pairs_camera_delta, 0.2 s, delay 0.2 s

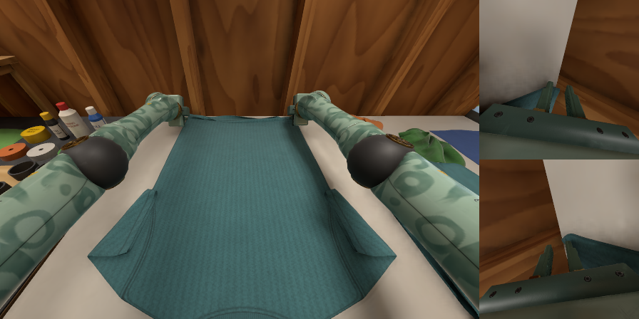R 227 -198 726, 0 -16 99, 0 99 16, 25. L -236 -194 728, 1 -16 99, 0 -99 -16, 24. Base. Head 0 43. Camera 1202, 0 -73 -68

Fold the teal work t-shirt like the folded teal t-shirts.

R: position x=+3 y=-1 z=+0 rotation rx=+0.2 ry=+0.0 rz=+0.0 | L: position x=-3 y=-1 z=+0 rotation rx=+0.2 ry=-0.1 rz=+0.0 grip=+1
